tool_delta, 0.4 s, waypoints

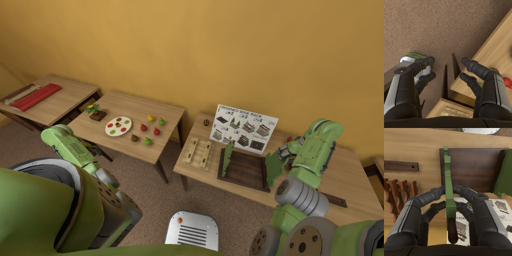R 505 648 301, -5 100 0, -97 -5 25, 4, tips 18 -9 144, 18 12 146, -18 11 145, -18 -9 145. L -564 696 310, 0 100 0, -15 0 99, 51, tips 18 33 147, 18 -34 147, -18 -34 147, -18 34 147. Base. Camera 911, 0 79 62, 100 0 0

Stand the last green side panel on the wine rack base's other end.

R499500509500500500496t500540468i500445440m500445443r500552447 L500500500500500500501t500500500i500499500m500499500r500501500 B500500500
